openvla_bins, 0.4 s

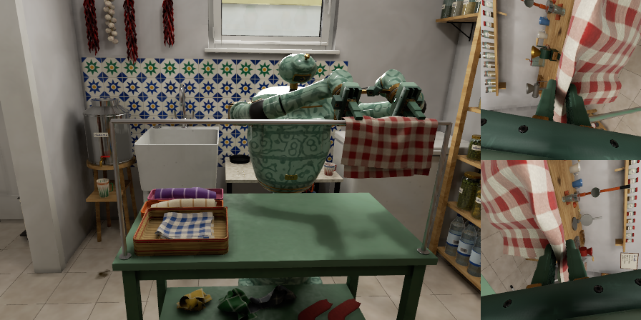R 327 -111 939, 3 66 -75, 4 -75 -66, 17. L 507 -114 952, 5 67 -74, -4 75 67, 16. Base. Camera 596, 2 -95 -30

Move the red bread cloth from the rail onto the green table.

128 125 131 128 128 128 28 129 125 132 128 128 128 26 128 128 128
